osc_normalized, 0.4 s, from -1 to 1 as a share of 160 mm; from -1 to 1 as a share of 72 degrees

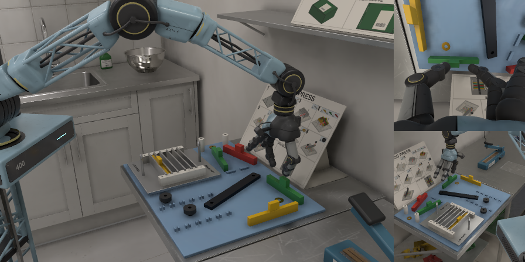R 848 271 909, -4 3 -100, -66 75 5, 41, tips 0 -33 176, 30 124 157, 0 31 178, -30 124 157. Camera 896 -881 1489, -24 90 -37, 97 24 -4

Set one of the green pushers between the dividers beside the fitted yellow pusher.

[0.091, -0.012, -0.089, 0.000, 0.002, 0.008, 0.46, 0.000, 0.000, 0.000, 0.000, 0.000, 0.000, 0.000, 0.000, 0.000, 0.000, 0.000, 0.000]
